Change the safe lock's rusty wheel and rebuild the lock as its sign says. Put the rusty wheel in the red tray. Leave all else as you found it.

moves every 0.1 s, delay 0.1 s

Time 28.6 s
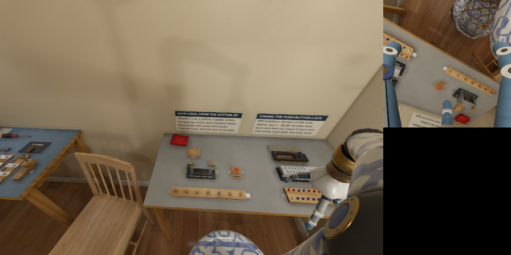C540 R593624306500600500400500505142t500418647i571541647m429541647e536535254

B523498495
B517498497
B512499498
B507499498
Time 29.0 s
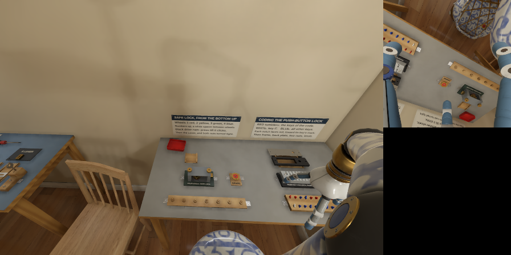C540 R593624306500600500400500505142t500418647i571541647m429541647e536535254

hold
hold
hold
hold
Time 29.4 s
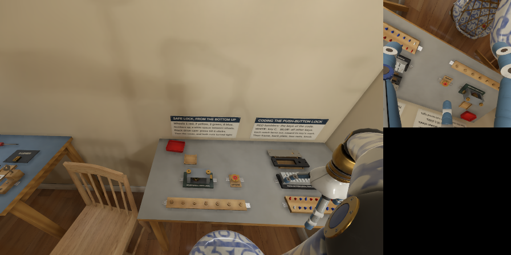C540 R593624306500600500400500505142t500418647i571541647m429541647e536535254

hold
hold
R496502503t500502500i499499500m501499500
R490506509t500507500i494497500m506497500
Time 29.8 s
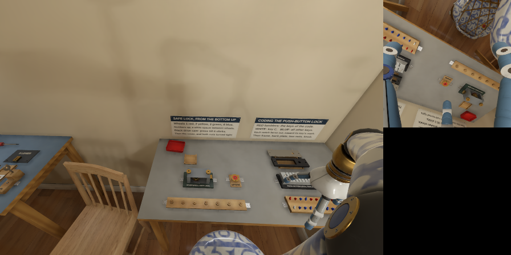C540 R593624306500600500400500505142t500418647i571541647m429541647e536535254

R481511516t500512500i490494500m510494500
R473516523t500511500i490495500m510495500
R467519528t500509500i491495500m509495500
R465521531t500506500i491495500m509495500
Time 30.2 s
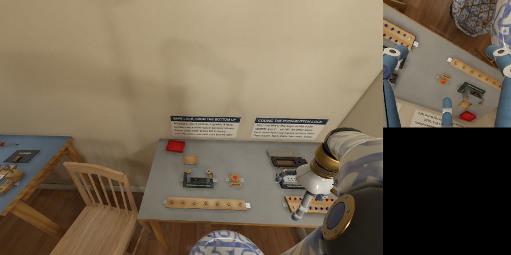C540 R588627311500600500400500505129t500428647i563536647m437536647e537535256

R464522531t500505500i491494500m509494500
R463522531t500505500i491495500m509495500
R464521530t500506500i491495500m509495500
R467519528501502501500t500507500i491495500m509495500
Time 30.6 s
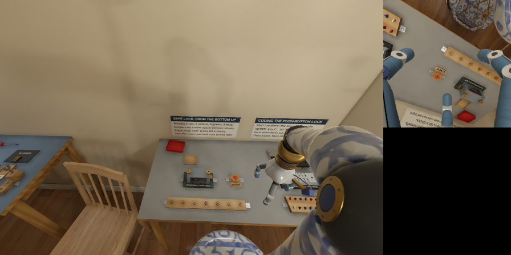C540 R573636324501600499400501505107t500436647i552530647m448530647e540535263

R473515523501512501500t500508500i491494500m509494500
R479512518501524501500t500508500i490494500m510494500
R483510515501536501500t500508500i490494500m510494500
R485509514501544500500t500508500i489494500m511494500
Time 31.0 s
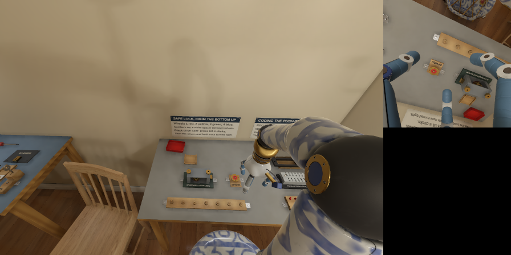C540 R559645336500600499403500523082t500446647i540523647m460523647e542536271

R484509513500548500500t500509500i489494500m511494500
R484509513500548501500t500512499i489494499m511494499
R485509514501549501500t500512499i495497499m505497499
R485509514501550501500t500512500i495497500m505497500
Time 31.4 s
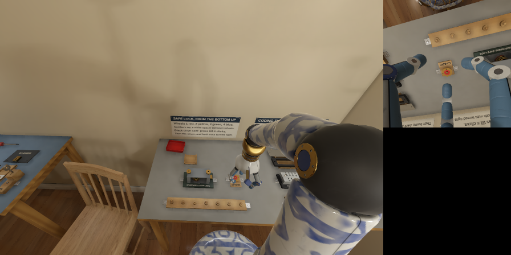C540 R553649342500600499438500578055t500457647i528516647m472516647e543537278

R484509513500550501500t500512500i497498500m503498500
R484509513500549500500t500501500i496498499m504498499
R484509513500549500500t500507497i488493495m512493495
R485509513500549501500t500504500i499500500m501500500
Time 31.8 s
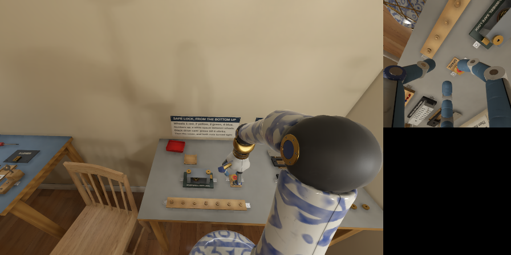C540 R547652347500600500497500600039t500471647i523513647m477513647e541539284

R485509513500549501500t500508499i494496498m506496498
R485509513500548500500t500498501i505503502m495503502
R484509513500549500500t500499501
R484509513500549500500i505503502m495503502
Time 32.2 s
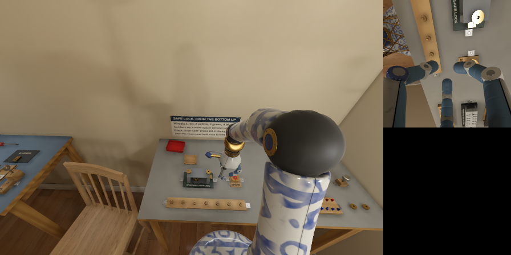C540 R539657354500600500570500571027t500476646i517510645m483510645e538542291

R484509514500550500500
R484509513500550500500
R485510513501549500500
R485509513501548500500
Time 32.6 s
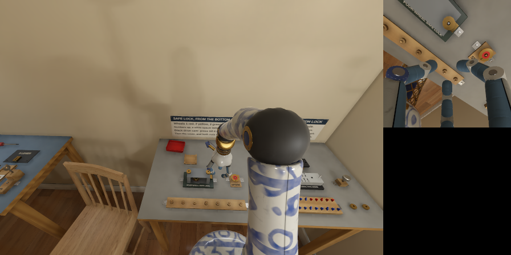C540 R533661359500600499600500506035t500474647i522513647m478513647e532545298

R484509513500549500500
R484509513500549500500
R484510513500549500500
R485509513500548500500
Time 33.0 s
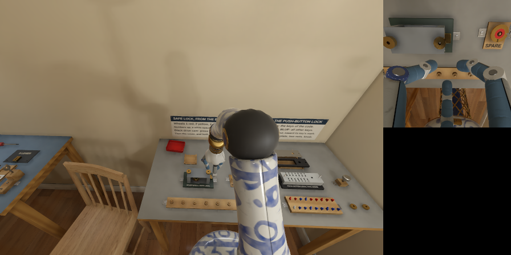C540 R526665365500600500580500439035t500474647i522513647m478513647e524550303

R487508511500542500500e485510509
R490506508500532500500
R495503505501518500500
R498501501
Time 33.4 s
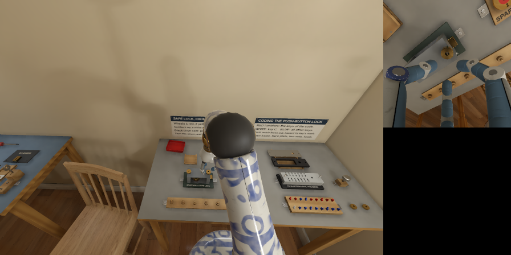C540 R521668370500600499536499407035t500474647i522513647m478513647e517554307

hold
hold
R504500502
R507500504499500501500
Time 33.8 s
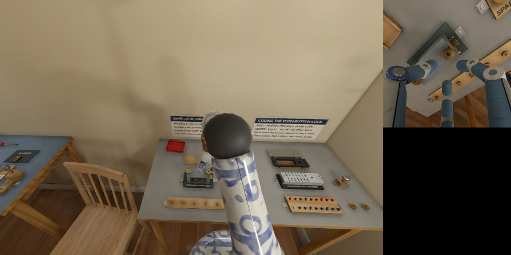C540 R520668370500600500525500403035t500474647i522513647m478513647e516554307

R508500505
R508499505
hold
R502500500
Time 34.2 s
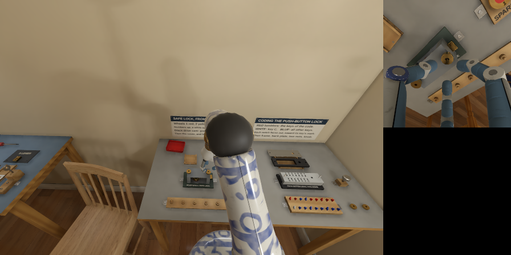C540 R523668372500600499525499403035t500474647i522513647m478513647e518555309

hold
R500500500
R500501500
R500506500
R500512500
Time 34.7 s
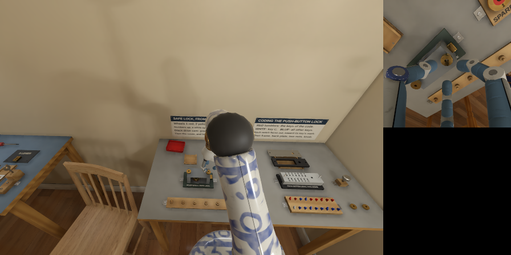C540 R524668372500600499525500403035t500474647i522513647m478513647e518555309

R500520500501500500500
R500524500
R501520500
R500512500
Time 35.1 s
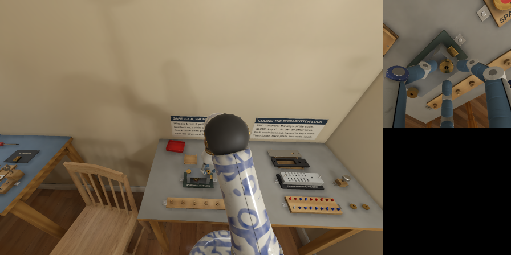C540 R524675372500600500525500403035t500474647i522513647m478513647e518559313

R500506499
hold
hold
hold
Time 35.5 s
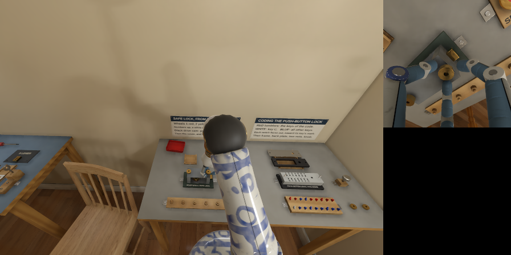C540 R524680372500600500525500403035t500474647i522513647m478513647e517560314

Rt500505500i496498500m504498500
hold
Rt500505500i496497500m504497500
Rt500505500i496497500m504497500
Rt500505500i496497500m504497500
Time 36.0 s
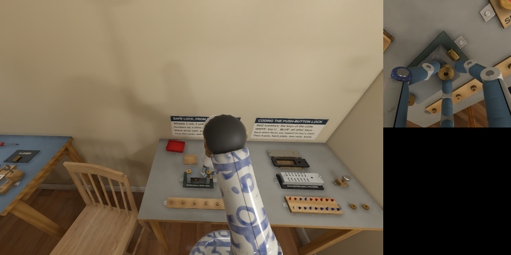C540 R524680372500600500526500403026t500479647i518511647m482511647e517560314

Rt500501500i495498500m505498500
Ri495498500m500500499
Rt500506498i495497498m506496497
Rt500517493i484490490m518489490
Rt500521489i478487485m524486485
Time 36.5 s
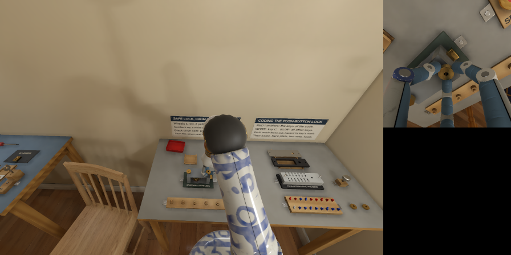C540 R524680372500600500526500403022t500480647i515508647m483510647e517560314

Rt500520490
hold
Rm521486486
hold
R500499500500494499500
R500499500500483499500
R500499500500469500500
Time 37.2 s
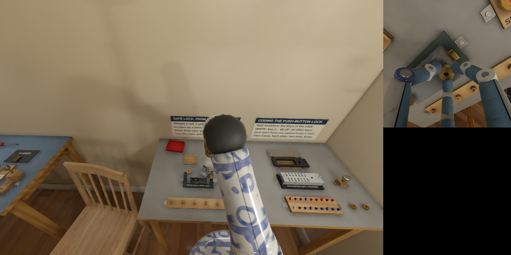C540 R524680372500600500527500404018t500482647i514508646m485510646e517560314

R500499500500455501500
R500499500500446500500t500520489i480485485m523485485
R500499500501443500500t500523487i477483482m526484482
R500499499501444500500t500525485i474482479m528483479
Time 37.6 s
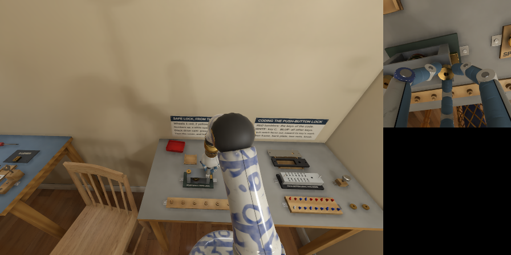C540 R524680372500600500578500438018t500482647i513509646m485509646e522559315

R500498499500444500500t500526485i473481478m529482478
R500498499500444500500e522499502
R500498499500444500500
R501498499500443500500
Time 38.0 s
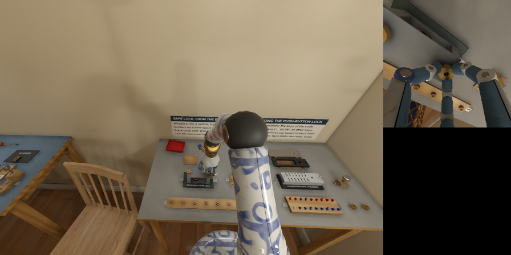C540 R524680372500600500600500505018t500482646i513509646m485509646e530559316

R501498499500443500500
R501498499500443500500
R501498498500444500500i474480478
R501498499500444500500
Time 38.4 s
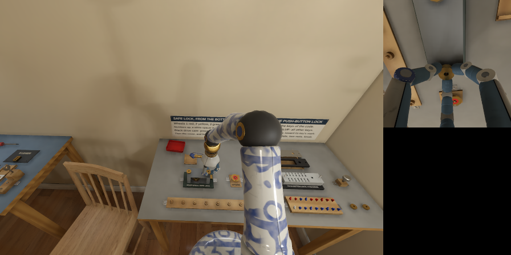C540 R524680372500600500554500584018t500482646i513509646m485509646e538559317

R501498499500443500500
R502498499500444500500
R502498499500444500500
R502497499500444500500e522506502
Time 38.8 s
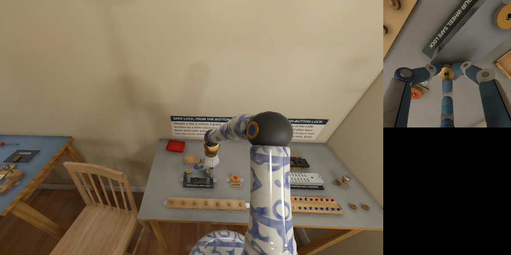C540 R524680372500600500474500597018t500482646i513508646m485509646e545561318

R502497499500443500500
R502497500501443500500
R502497500501443500500i473479477m527480479
R502497500500444500500
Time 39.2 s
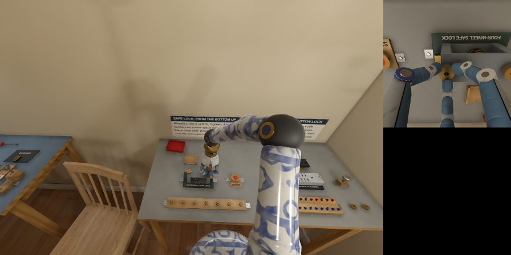C540 R524680372500600500411500545018t500483646i513509646m486509646e553564319

R502497500500444500500
R502497501501443500500
R502497501501443500500
R502497501501444500500e520512502
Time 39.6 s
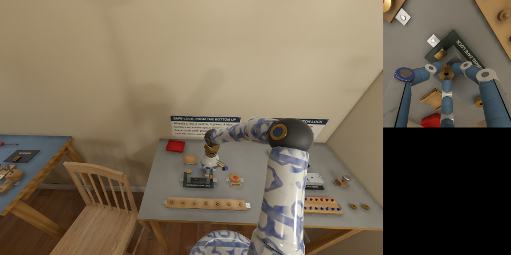C540 R524680372500600500407500464018t500482646i513508646m485509646e561567320

R502497501501444500500
R502497501501444500500
R501497501501443500500
R501497501501444500500
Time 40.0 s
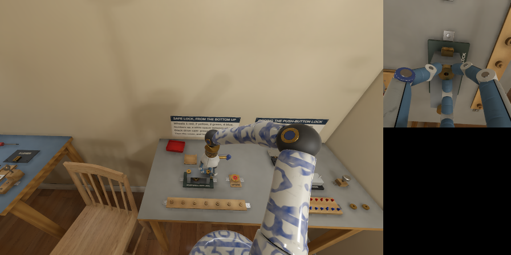C540 R524680372500600500464500407018t500483646i513509646m485509646e568573321

R501496501501443499500i475478478e516515502
R501497501501449499500e514514502
R500497501500460500500
R500496500500475500500
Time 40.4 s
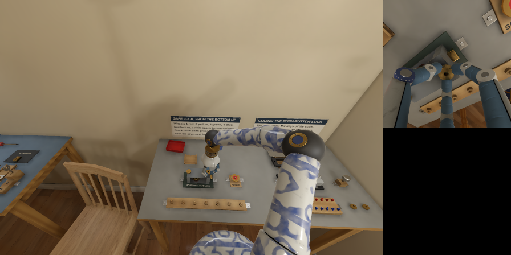C540 R524680372500600501542500409018t500482646i513508646m484508646e574579321

R500497500500489500500
R500497500
hold
hold
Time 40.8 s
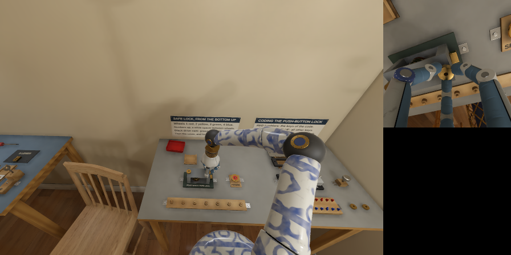C540 R524680372500600500561500421018t500482647i513508646m484508646e576581322

R500500500500500500500i476478478m529482478
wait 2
R500499500
R500500500500500500500
hold
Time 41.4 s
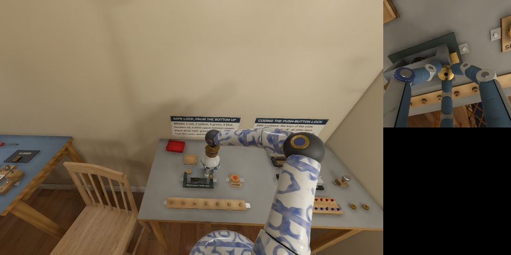C540 R524680372500600500562500422018t500482647i513508646m484508646e576581322

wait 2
R500499500t500519490i481485486m521486487
R500497500t500506498i494495497m507496497
R500496500500502500500t500499500i501500500m499500500
Rt500499500i501500500m499500500
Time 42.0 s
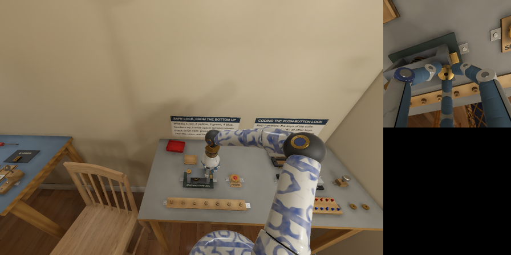C540 R524680372500600500562500422018t500482647i513508646m484509646e576581322

Rt500498499i502500499m499500499
Rt500498499i502500499m499500499
Rt500494499i506503499m496503499
Rt500495500i507504500m495503499
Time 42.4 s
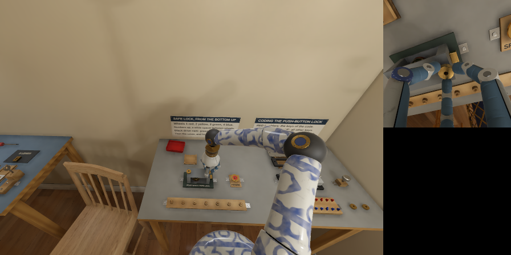C540 R524679372500600501561501421024t500479647i515509646m481510647e576580322

Rm497502500
hold
Ri501500501
hold
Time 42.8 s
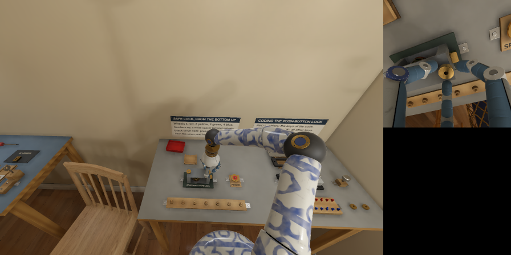C540 R524679372500600501561501421035t500474646i522513646m478513646e576580322

R500499500500503500500
R500498500500513500500
R500498500500526500500
R500499500499542500500
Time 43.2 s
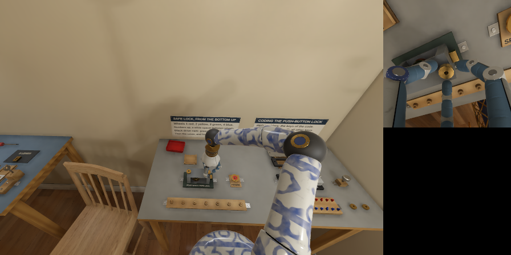C540 R524679372500600501550501413035t500474646i522513647m478513646e575579321

R500500500499552500500
R500500500499557500500e487487498
R500499499500558500500
R500499500500559500500
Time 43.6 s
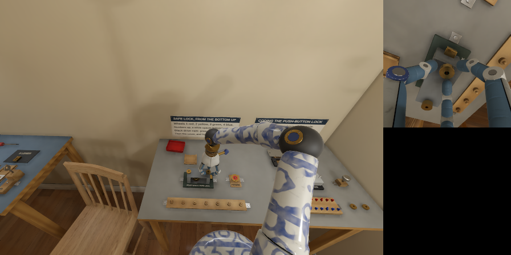C540 R524679372500600500476500403035t500474646i522513647m478513646e570574321

R500500500499559500500
R500500500499559500500e485490498
R500499500500558500500
R500500499500558500500
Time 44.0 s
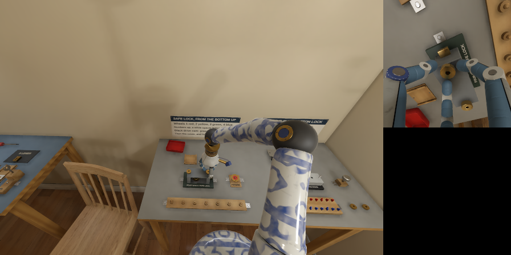C540 R524679372501600500410500455035t500474646i522513647m478513646e563568320

R499500500499558500500
R499500500499558501500
R500500500500559500500
R501500500500558500500
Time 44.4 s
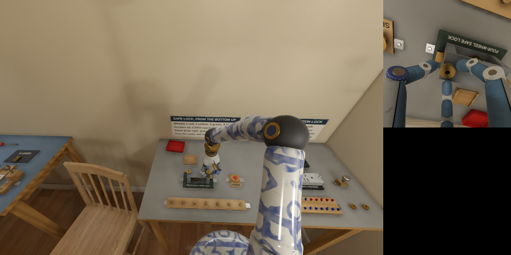C540 R524679372500600500408500539035t500474646i522513647m478513646e555564319

R500499500500558500500e485494498
R500500500499558500500
R500500500499558500500
R500500500500559500500
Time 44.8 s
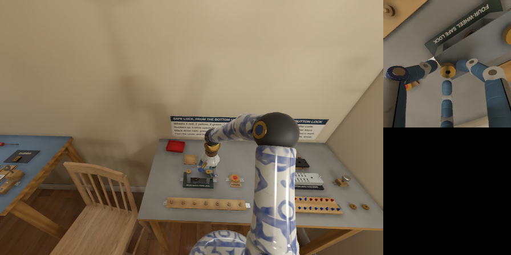C540 R524679372500600499469501595035t500474646i522513647m478513646e548561318

R500500499500558500500
R500499500500559500500
R500499500500558500500
R500500500500559500500
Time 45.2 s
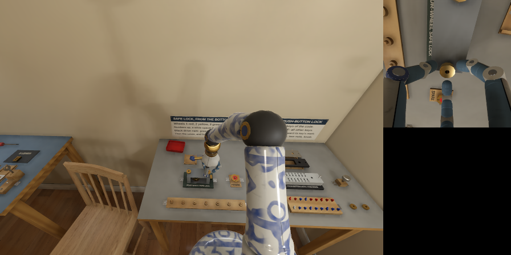C540 R524679372500600500552500585035t500474646i522513647m478513646e540559317

R500500500499557500500
R501500500499558500500
R500500500500559500500
R500500499500558500500e485499497
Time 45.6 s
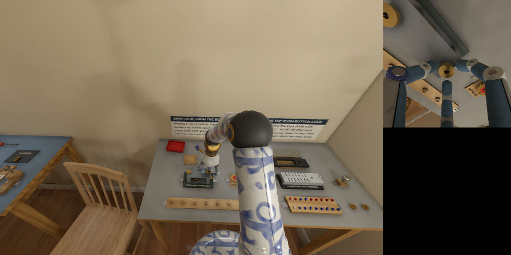C540 R524679372500600499596500527035t500474646i522513647m478513646e532559316

R500500499500557500500
R500500500500559500500
R500500500500558500500
R500500500499558500500
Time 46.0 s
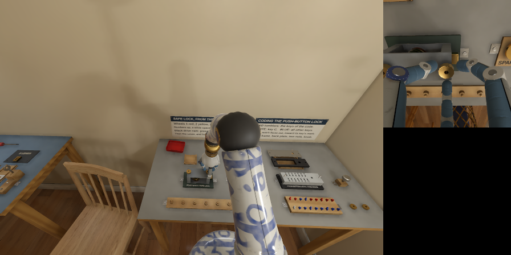C540 R524679372499600501576501435035t500474646i522513647m478513646e524559315

R500500500499555500500
R500501499499545499500
R500502499500532499500e480506498
R500501500500516500500
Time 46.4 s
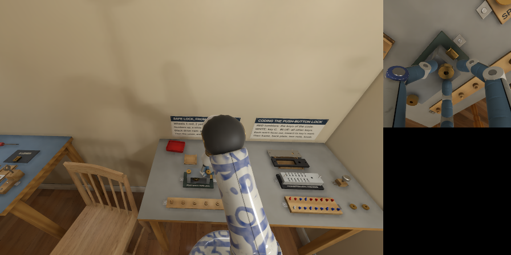C540 R524679372500600500514500401035t500474646i522513647m478513646e517560314

R500500500500505500500
hold
hold
Rt500503500i497498500m503499500
Rt500505500i495497500m504498500
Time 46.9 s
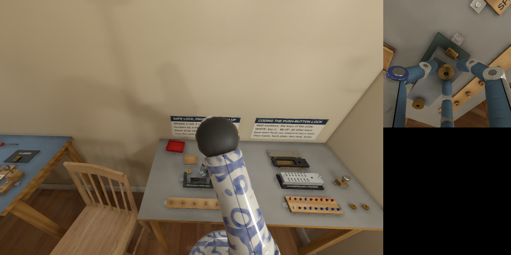C540 R524679372500600500504500400035t500474646i522513647m478513646e513561313

Rm504498500
Rt500505500i495497500m504498500
Rt500505500i495497500m504498500
Rt500505500i495497500m504498500
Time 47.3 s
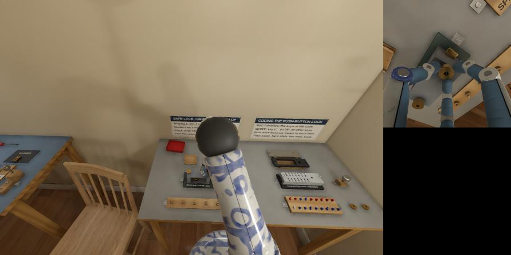C540 R524679372500600500505500400024t500480647i517509647m482510647e513561313

Rt500499500i499500500m502499500
Rt500508496i490494494m509494495
Rt500515492i481489488m518489489
Rt500520489i476486483m524486484
R500500500500497500500t500519490i477487484m523487485
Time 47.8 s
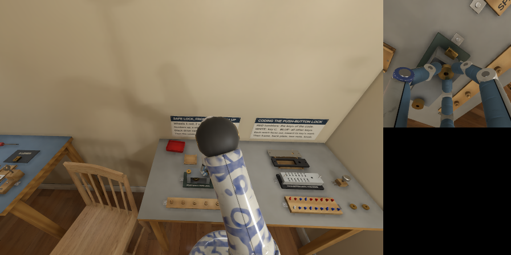C540 R524679372500600500505500400019t500482646i514508646m484509646e513561313

R500499500500487500500i477487485
R500499500500474500500
R500499500500458500500i478488486
R499499500501447500500t500517492i480490488m521488488
